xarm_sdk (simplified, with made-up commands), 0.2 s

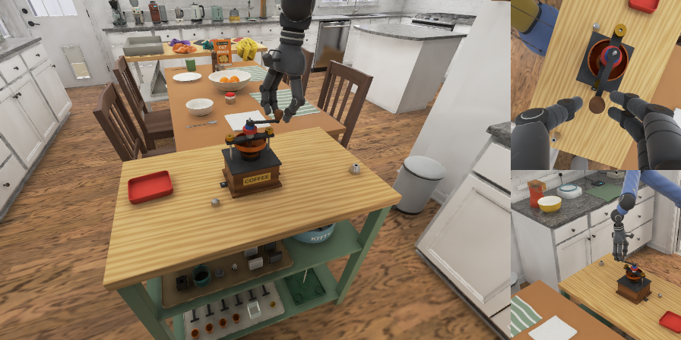R 789 -106 236, -6 11 -99, 83 55 1, 44, tips 0 -34 176, 15 33 178, -15 32 178. Base. Head -3 38. Camera 143 -8 525, 79 -3 -62, -4 -100 0
arm.set_servo_cartesian([789.1, -106.3, 235.6, 179.2, -7.4, 123.6])
arm.set_gripper_position(243)
arm.move_thumb(0.0, -33.5, 176.3)
arm.move_index(15.2, 32.7, 177.7)
arm.move_middle(-15.2, 32.5, 178.0)
base.move(0.0, 0.0, 0.0)
head.move(-2.5, 37.8)

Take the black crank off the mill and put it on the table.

arm.set_servo_cartesian([789.1, -106.2, 233.9, 179.2, -7.4, 123.7])
arm.move_thumb(0.0, -33.6, 176.3)
arm.move_index(15.2, 32.8, 177.7)
base.move(0.0, 0.1, 0.0)
head.move(-2.4, 37.9)
